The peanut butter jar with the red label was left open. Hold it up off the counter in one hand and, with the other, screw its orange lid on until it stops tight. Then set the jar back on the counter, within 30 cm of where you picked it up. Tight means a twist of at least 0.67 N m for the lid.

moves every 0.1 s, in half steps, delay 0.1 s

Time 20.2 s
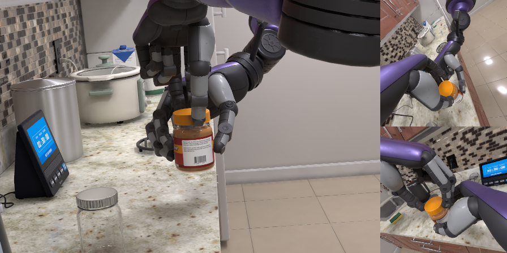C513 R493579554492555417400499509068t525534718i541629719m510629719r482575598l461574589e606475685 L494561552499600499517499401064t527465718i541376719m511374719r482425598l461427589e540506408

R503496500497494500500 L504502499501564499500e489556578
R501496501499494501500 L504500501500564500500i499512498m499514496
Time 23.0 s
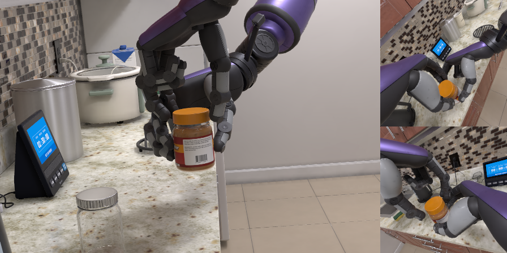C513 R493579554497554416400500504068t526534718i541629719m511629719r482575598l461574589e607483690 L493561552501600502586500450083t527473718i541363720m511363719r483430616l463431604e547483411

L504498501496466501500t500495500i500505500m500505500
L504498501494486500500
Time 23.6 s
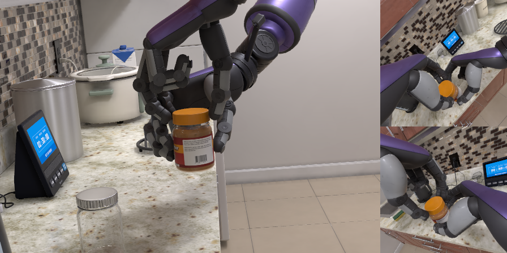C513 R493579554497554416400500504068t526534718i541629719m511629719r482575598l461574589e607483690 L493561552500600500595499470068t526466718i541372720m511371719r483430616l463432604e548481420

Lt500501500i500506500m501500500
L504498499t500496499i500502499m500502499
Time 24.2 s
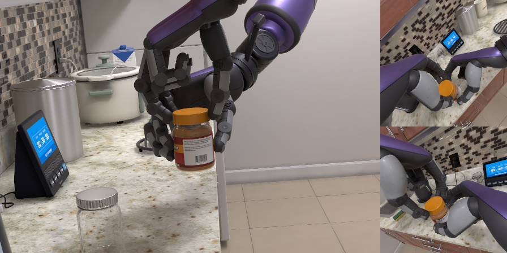C513 R493579554497554416400500504068t526534718i541629719m511629719r482575598l461574589e607483690 L493561552500600499595500469064t527463717i542374719m511373719r483429611l463431600e548481420

Lt502474495m500514496r500499495l501499496
Lr500499495l501499496
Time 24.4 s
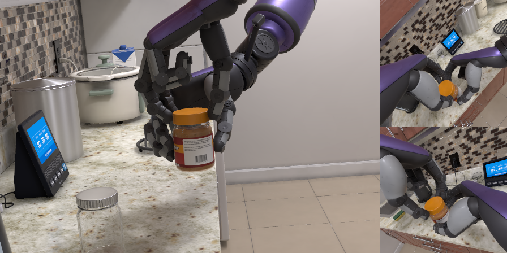C513 R493579554497554416400500504068t526534718i541629719m511629719r482575598l461574589e607483690 L493561552500600499595500469063t527464717i542375719m511373719r483429608l463430598e548481420

Lr500499495l500499496
L506498500500510500500r499499495l500499496
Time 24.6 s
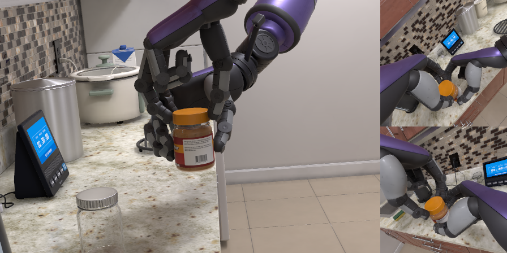C513 R493579554497554416400500504068t526534718i541629719m511629719r482575598l461574589e607483690 L493561552500600499595500469063t527464717i541375719m511373719r483429605l463429595e548481420

L506498500500532500500r499499495l500499496
L504498499501552499500
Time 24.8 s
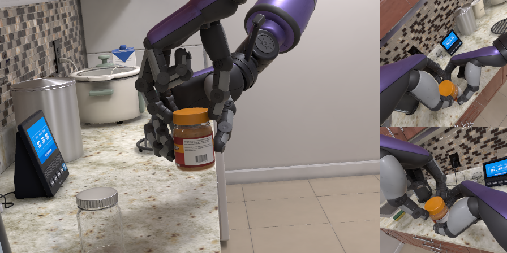C513 R493579554497554416400500504068t526534718i541629719m511629719r482575598l461574589e607483690 L493561552500600499593500464063t527464717i541375720m511373719r483428602l462429592e548482419

L503496497501562499500r500498497l500498498e474566447
L503498497503564497500
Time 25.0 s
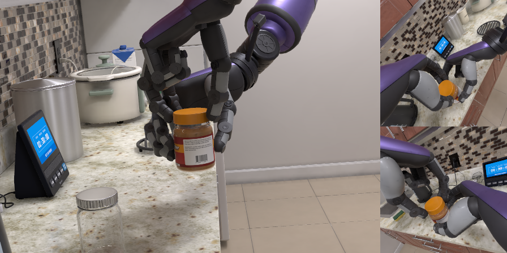C513 R493579554496554416400500504068t526534718i541629719m511629719r482575598l461574589e607483690 L493561552500600498583499445063t527464717i541375720m511373719r483428600l462428590e546485415

L504496499504564499500
L504498499504562499500r499498499
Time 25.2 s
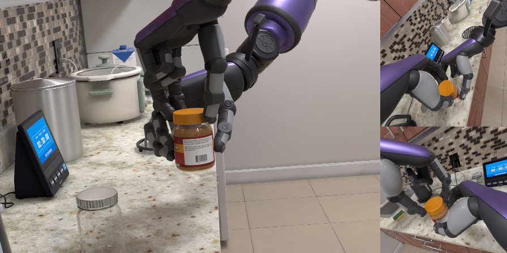C513 R493579554496554416400500504068t526534718i541629719m511629719r482575598l461574589e607483690 L494561552500600498567498426063t527464717i541375720m511373719r483427599l462426590e544491410

L503498497504560499500e477580494
L503498497503558497500
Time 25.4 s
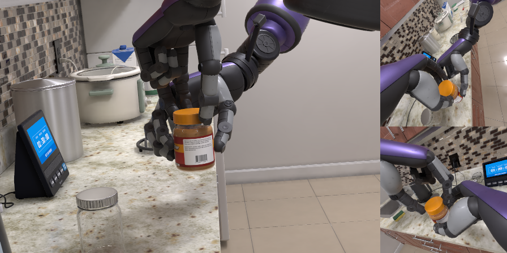C513 R493579554496554416400500504068t526534718i541629719m511629719r482575598l461574589e607483690 L494561552499600498543499410063t527464717i541375720m511373719r482426598l461426589e541501406

L504496499503558497500
L504496499501560499500
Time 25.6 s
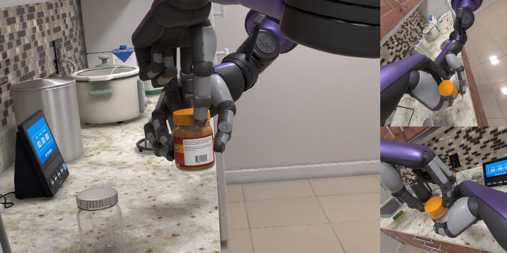C513 R493579554496554416400499505068t527534718i541628719m511629719r482575598l461574589e607482690 L494561552499600499522499402063t528464717i541375720m511373719r482425598l461426589e539507408

L504498499501558499500
L506498500500556497500t498473494i499514497r500499499e493544571
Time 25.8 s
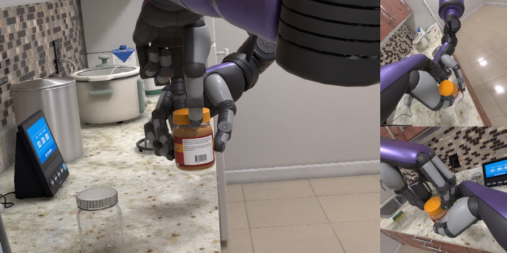C513 R493579554495554416400499505068t528533718i541628719m511628718r482575598l461574589e607482690 L493561552499600500505500400063t530464718i541374720m510374719r482425598l461426589e539511410

Rm500490498 L506498500499550499500t495473494m500512496
L506496500497544500500
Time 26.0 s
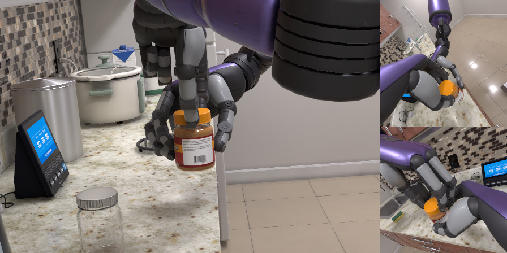C513 R493579555494554416400499506068t529533718i541627719m511627718r482575598l461574589e607481689 L493561552500600500485500401063t532464718i541374720m510375719r482425598l461426589e538515415

L508496500497538500500t492473494m501511497
Rt499530494m500492499 L508498500497534500500
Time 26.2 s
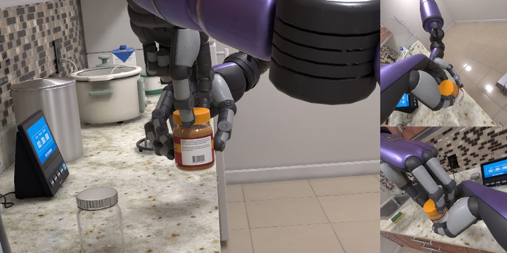C513 R493579555494554416400499507068t530532718i541627719m511626718r482575598l461574589e607480689 L493561552500600500471500404063t533464718i541374719m510375719r482425598l461426589e537516420

L508498500499528501500e505504565
L507498502499520501500t490473494e506494555
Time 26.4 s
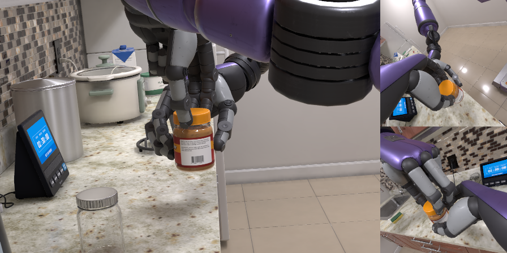C513 R493579555493554416400499508068t530532718i541627719m511626718r482575598l461574589e607479688 L493561552500600501462500408063t533464718i541374719m510375719r482425598l461426589e538518425

L508494500497514500500
Rt497531494i499489498 L508498500t488473494
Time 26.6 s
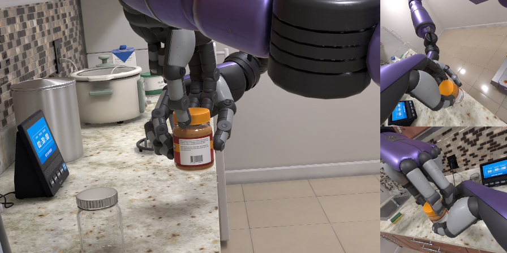C513 R493579555493554416400499508068t530532718i541627719m510626718r482575598l461574589e607479688 L493561552499600500458500409063t533464718i541374719m510375719r482425598l461426589e538516427

L506494500500506500500
hold
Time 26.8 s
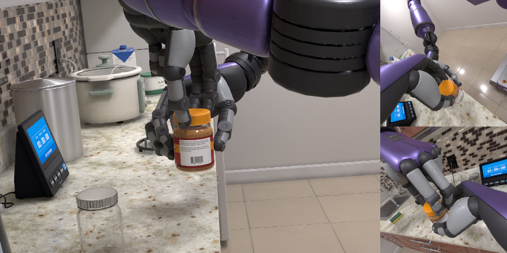C513 R493579556493554416400499508068t530532718i540627719m510626718r482575598l461574589e607478688 L493561552500600500457500410063t533464718i541375719m510375719r482425598l461426589e538516428

Lt487473494i500513497
Rt496531493m501494499 L504498499500500500500
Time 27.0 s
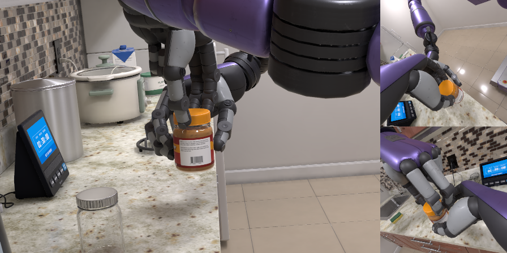C513 R493579555493555416400499508068t530532718i540627719m510625718r482575598l461574589e607478688 L493561551500600500458500409063t532464718i541375719m510375719r482425598l461426589e538516427

hold
L506498497t487474494
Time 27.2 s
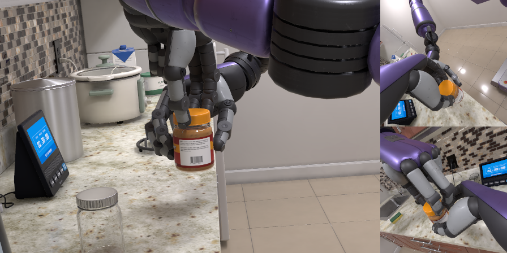C513 R493579556493555417400499508068t529532718i540627719m511626718r482575598l461574589e607478687 L493562552500600500461500408063t531464718i542375719m510374719r482425598l461426589e538516426

hold
Rt495530493
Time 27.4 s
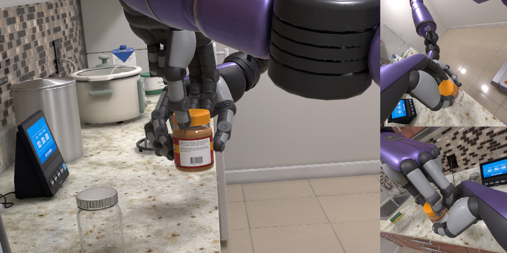C513 R493579555493555416400500508068t529532718i540627719m511626718r482575598l461574589e607478688 L493562551500600500461500408063t531464718i542375719m510374719r482425598l461426589e538516426

L504498499500500500500t487474494
hold
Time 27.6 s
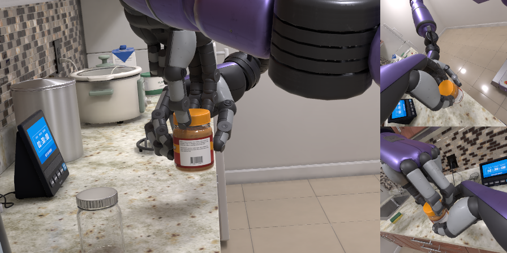C513 R493579556493555416400500508068t529532718i540627719m511626718r482575598l461574589e607478688 L493562552500600500461500408063t530464718i542375719m510374719r482425598l461426589e538516425

hold
hold
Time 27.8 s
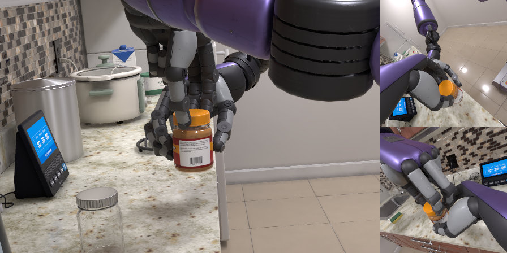C513 R492579555493555416400500508068t528532718i540628719m511627718r482575598l461574589e607478687 L493562551500600500464500407063t529464717i542375719m510374719r482425598l461426589e538516424

Rr501501499 L506498500t487474494l500501500
Rt495530493l499500500 Lr501499499l499501500
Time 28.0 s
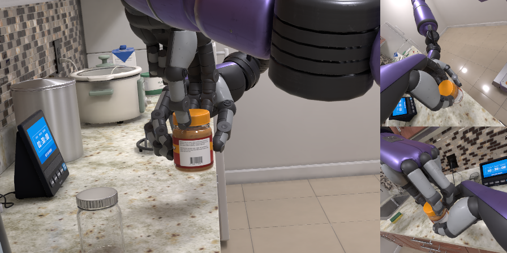C513 R492579555493555416400500508068t528532718i540627719m511627718r482575598l461574589e607478687 L493562551500600500464500407063t529464717i542375719m510374719r482425598l461426589e538516424

Ri500489498 Lt487474494
Lt492481496i499509498m502509497
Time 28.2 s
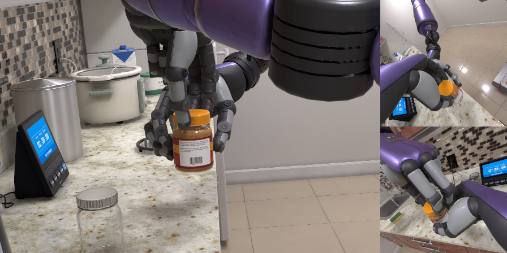C513 R492579555493555417400500508068t527533718i540628719m511627718r483576598l460574589e607478687 L493562551500600500464500407063t529463717i542375719m510374719r483424597l460427589e538516424

Rr499500500l501500500 L506494500t497493499i500503499m501503499r500501500
L506492503500506500500t500501500i500499500m500499500
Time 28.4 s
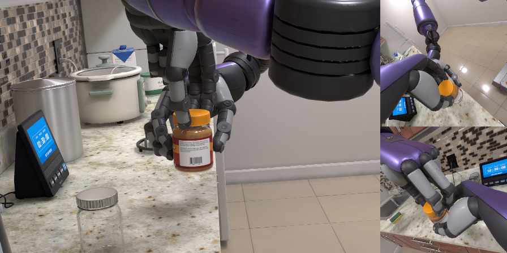C513 R492579555493555417400500508068t527533718i541628719m511627718r483576598l460574589e607478687 L493562551500600500464500407063t529464718i542374719m510374719r484424597l460427589e538516424

L506492503500498500500t498502500i500498500m500498500
Rt501526495i499486498m500487498r499500500l502500500 L503494500500492500500t498503500i500497500m500497500
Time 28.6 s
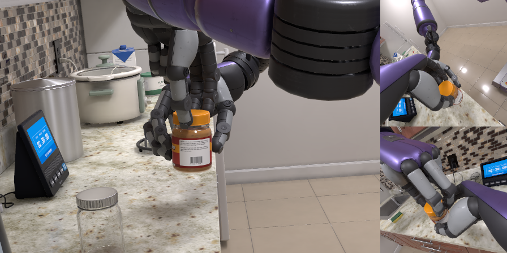C513 R493579555495555416400500506068t521536717i542630719m511631720r483576598l461574589e607480688 L494561552500600500465500406067t530466718i542373719m510372719r483425598l460427589e538516424

L501496499500492500500t499503500i500496500m500496500
Rt506525495m500485496 L501492499500494500500t498512500i500487500m500489500r499500506l502503504
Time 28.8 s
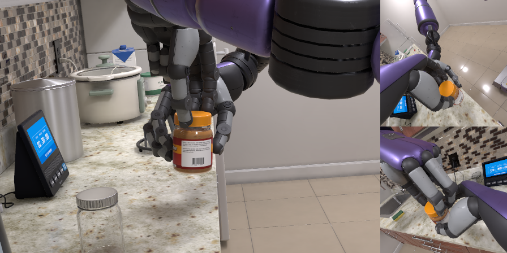C513 R493579554497555416400500504068t520536717i542629719m512631720r482576598l461574589e607481689 L494561552500600500468500405070t529467718i542371719m510370719r483425598l460427589e538516423

L503478500m501490500r499502507l501502504
R504494504 L504460496t498507500m501493500r499504512l502502509
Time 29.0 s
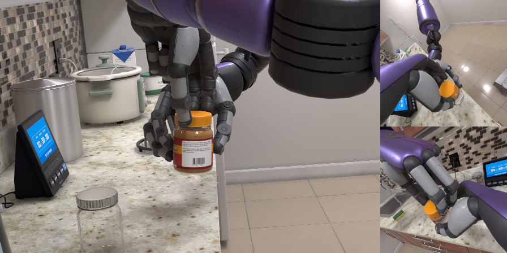C513 R493579554497555416400500504068t521536717i542629720m512631720r482576598l461574589e607483690 L494560552500600499470499405085t528474718i542363719m510363719r483426601l461429592e538515423

R501494521t506526495i498486497m499486497 L507444490t499501500r500503509e505480520
R499496545 L510434482i499500500r500499506l501500503e505474514
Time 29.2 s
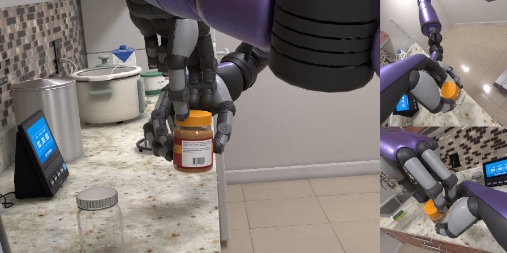C513 R493579556497555416400500504068t522536717i542629720m512630720r482576598l461574589e608484691 L494554551500600500469500405092t527478718i542359719m511359719r483429610l462431599e538512423

R495500581499502501500 L515434472t499499500r500500504l501500503e504476501
R490506607499506501500t506526495 L517442463e503482492
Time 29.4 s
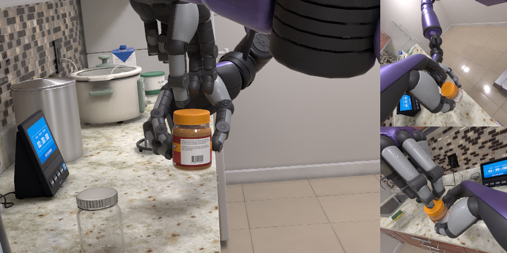C513 R492579561497555416400500504068t523536717i541629719m511630720r482576598l461574589e610486694 L495549549500600500469500405092t527478718i541359719m511359719r483428612l462430599e539510422

R489512620499508501500 L518452458r500501502l500500503e502488484
R490520619499508501500 L518464458r500501502l500501503
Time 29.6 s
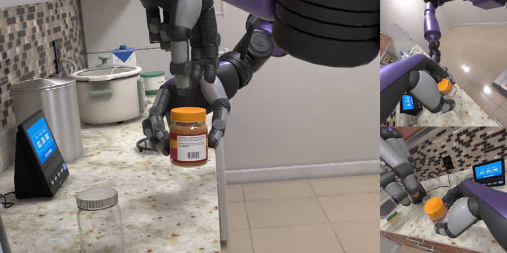C513 R490581573494555416400500506068t523535717i541629719m511630720r482576598l461574589e617494700 L496543545499600500469500405092t526477718i541359719m511359719r483429614l463431601e539506418

R490524619499508501500 L513474468
R490530619500508500500 L509484480
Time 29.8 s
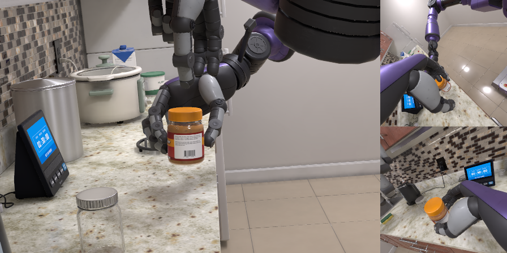C513 R488585588492555417400500509068t524535717i541629719m511630720r482576598l461574589e628509709 L498539540498600501469500405092t526477718i541359719m511359719r483430616l462432604e540505412

R490530616499510501500 L506492492l501500501
R492532612499510501500t506527495i498485497
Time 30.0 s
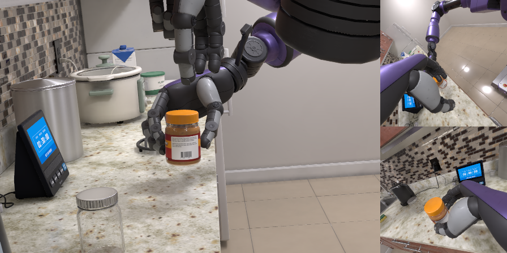C513 R487588598491555417401500511068t524535717i541629719m511630720r482576598l461574589e632514711 L498538539499600501469500405092t526477718i541359719m511359719r483430616l462432604e540504412

R493536610499510501500e513548507
R492536609499510501500e503528503
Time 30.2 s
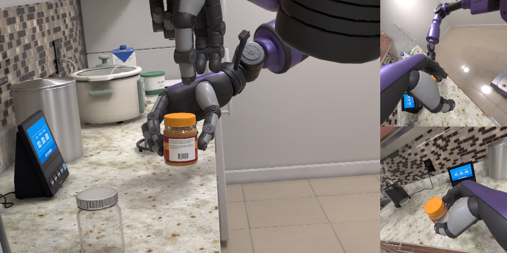C513 R485592610488555417401500514068t525535717i541629719m511629720r482576598l461574589e637523714 L498538539499600500469500405092t526477718i541359719m511359719r483430616l463432604e540504412

R490536599499508501500e492520500
R492534583500508500500e480514497
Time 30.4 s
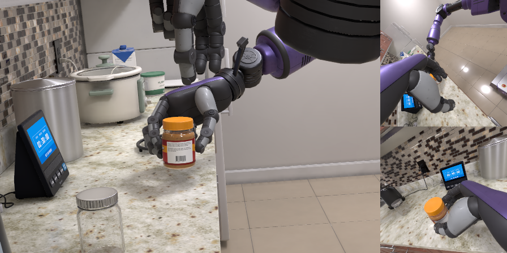C513 R483598624485554417402499518068t525535717i541629719m511629720r482576598l461574589e642528715 L498538539500600500469500405092t526477718i541359719m511359719r483430616l463432604e540504412

R496538562e473508495
R498536541501506499500e465502492
